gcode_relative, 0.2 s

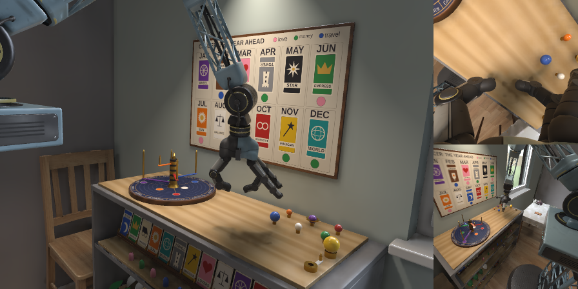R 620 -285 1007, 13 7 -99, 51 -86 1, 36, tips 0 -31 158, 30 125 156, 0 28 160, -30 122 159. Camera -181 -782 1301, 80 58 -16, 59 -80 5

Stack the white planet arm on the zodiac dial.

G91 G1 X-14.1 Y-44.5 Z-9.7 A-0.7 B1.0 C-1.1 S35.6
